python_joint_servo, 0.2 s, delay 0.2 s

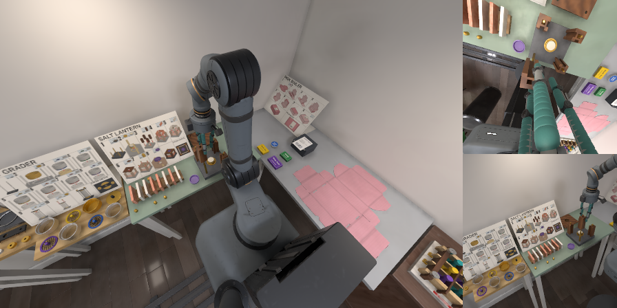R joints 12 -12 3 128 -10 58 -78, 464 -7 260, 1 8 -100, 86 -51 -3, 42. Torso joints 875. Base. Camera 3 131 840, 50 -31 -81, -52 -85 0
arm.servo_j([0.207, -0.217, 0.045, 2.228, -0.168, 1.008, -1.360])
arm.gripper.move(0.042)
torso.move(0.875)
base.move(0.000, 0.000, 0.000)

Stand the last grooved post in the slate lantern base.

arm.servo_j([0.160, -0.199, 0.049, 2.269, -0.203, 0.948, -1.233])
arm.gripper.move(0.034)
